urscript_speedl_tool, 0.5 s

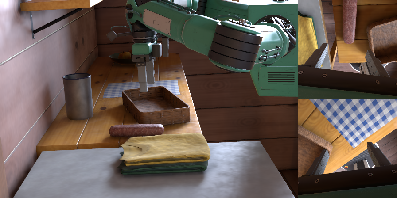R 23 311 1875, 0 100 0, 52 0 85, 84. L -22 306 1371, 1 100 0, 22 0 98, 83. Base. Camera 1261, -1 25 97, 100 6 0

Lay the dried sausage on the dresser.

speedl(in_tool([0.064, 0.184, 0.014, 0.01, 0.00, 0.67]), a=5) # right
rq_move(130) # right
speedl(in_tool([0.056, 0.001, 0.078, 0.01, 0.01, -0.22]), a=5) # left
rq_move(102) # left
set_base([0.000, 0.000, 0.000])
